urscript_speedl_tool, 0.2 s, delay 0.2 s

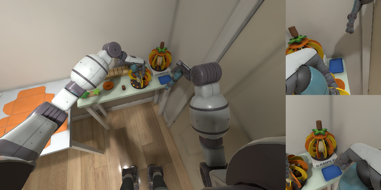R 164 546 433, -47 88 9, 41 12 91, 119, tips 21 -14 152, 30 130 154, 6 130 155. L -14 627 524, 21 94 -27, -86 5 -51, 0, tips 22 -50 152, 25 -68 154, 9 -56 79. Base. Camera 758, 0 86 51, 100 0 0

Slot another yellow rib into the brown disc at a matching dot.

speedl(in_tool([0.000, 0.000, 0.000, 0.00, 0.00, 0.00]), a=5) # right
rq_move(0) # right
set_thumb([0.000, 0.000, 0.000]) # right
set_index([0.000, 0.000, 0.000]) # right
set_middle([0.000, 0.000, 0.000]) # right
speedl(in_tool([-0.004, 0.002, 0.004, 0.00, 0.00, 0.00]), a=5) # left
rq_move(254) # left
set_thumb([-0.018, 0.057, 0.020]) # left
set_index([-0.011, -0.056, 0.021]) # left
set_middle([0.000, 0.000, 0.000]) # left
set_base([0.000, 0.000, 0.00])
